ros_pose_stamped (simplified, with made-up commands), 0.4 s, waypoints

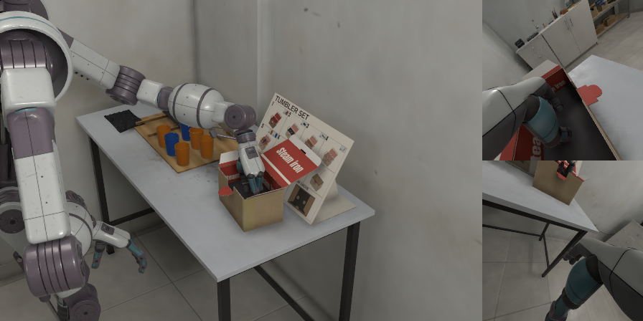R 172 -187 687, 0 1 -100, 91 -42 0, 119, tips 21 -14 152, 30 130 154, 6 130 155. L 629 -149 795, 0 0 -100, -3 100 0, 23, tips 22 -29 153, 23 -88 154, 9 -56 78. Base. Camera -42 -1665 1926, 33 79 -52, 92 -40 -1
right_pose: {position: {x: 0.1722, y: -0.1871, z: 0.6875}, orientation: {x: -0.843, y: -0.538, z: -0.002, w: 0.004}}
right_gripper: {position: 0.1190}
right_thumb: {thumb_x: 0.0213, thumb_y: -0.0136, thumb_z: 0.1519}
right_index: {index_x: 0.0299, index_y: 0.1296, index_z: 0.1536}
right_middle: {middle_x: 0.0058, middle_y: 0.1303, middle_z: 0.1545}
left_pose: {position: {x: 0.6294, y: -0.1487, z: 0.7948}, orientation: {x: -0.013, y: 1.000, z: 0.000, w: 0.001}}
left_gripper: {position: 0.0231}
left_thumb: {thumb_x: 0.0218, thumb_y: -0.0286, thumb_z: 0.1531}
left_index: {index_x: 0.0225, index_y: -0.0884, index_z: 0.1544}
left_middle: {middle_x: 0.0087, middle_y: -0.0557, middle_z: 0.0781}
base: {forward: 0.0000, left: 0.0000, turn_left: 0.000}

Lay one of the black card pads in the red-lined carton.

right_pose: {position: {x: 0.1720, y: -0.1871, z: 0.6874}, orientation: {x: -0.843, y: -0.538, z: -0.003, w: 0.004}}
right_thumb: {thumb_x: 0.0212, thumb_y: -0.0135, thumb_z: 0.1519}
right_index: {index_x: 0.0300, index_y: 0.1295, index_z: 0.1536}
right_middle: {middle_x: 0.0057, middle_y: 0.1302, middle_z: 0.1545}
left_pose: {position: {x: 0.6291, y: -0.1485, z: 0.7577}, orientation: {x: -0.013, y: 1.000, z: 0.000, w: 0.003}}
left_gripper: {position: 0.0082}
left_thumb: {thumb_x: 0.0233, thumb_y: -0.0435, thumb_z: 0.1501}
left_index: {index_x: 0.0242, index_y: -0.0752, index_z: 0.1518}
left_middle: {middle_x: 0.0087, middle_y: -0.0557, middle_z: 0.0780}
base: {forward: 0.0000, left: 0.0001, turn_left: 0.000}
